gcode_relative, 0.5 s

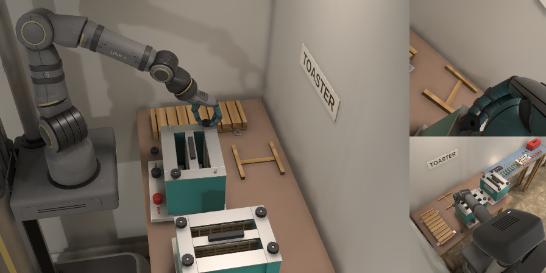R 441 -3 171, 0 0 -100, 99 -16 0, 18, tips 12 24 104, 18 56 105, 3 55 105. Base. Camera 256 -1022 1009, 13 75 -65, 99 -17 0

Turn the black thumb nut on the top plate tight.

G91 G1 X-0.4 Y0.7 Z-0.9 A0.5 B-0.1 C-63.0 S3.4
